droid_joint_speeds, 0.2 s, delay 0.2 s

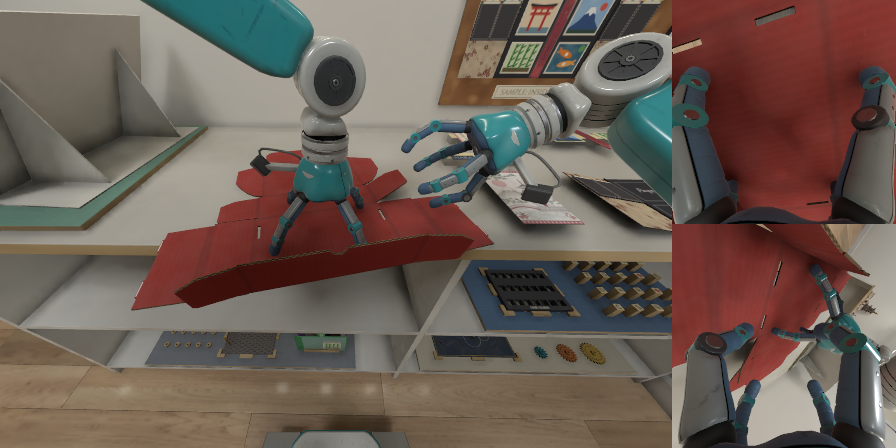R joints 24 21 -9 94 75 -85 -45, 468 -135 888, 9 81 -58, 28 54 79, 86, tips 0 -50 123, 50 0 123, 0 49 123, -50 0 123. L joints 89 15 -106 75 98 -62 -62, 434 23 808, -4 6 -100, 73 68 1, 126, tips 0 90 112, 90 0 112, 0 -90 112, -90 0 111. Torso joints 464. Base. Head 0 42. Camera 160 0 1064, 74 0 -67, 0 -100 0

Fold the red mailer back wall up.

[0.07, -0.04, 0.05, -0.14, -0.01, -0.02, 0.45, 0.31, 0.000, 0.000, 0.000, 0.000, 0.000, 0.000, 0.000, 0.000, 0.000, 0.000, 0.000, 0.000, -0.01, -0.02, 0.01, -0.05, 0.05, -0.06, -0.05, 0.00, 0.000, 0.000, 0.000, 0.000, 0.000, 0.000, 0.000, 0.000, 0.000, 0.000, 0.000, 0.000, 0.000, 0.000, 0.000, 0.00, 0.00, 0.00]
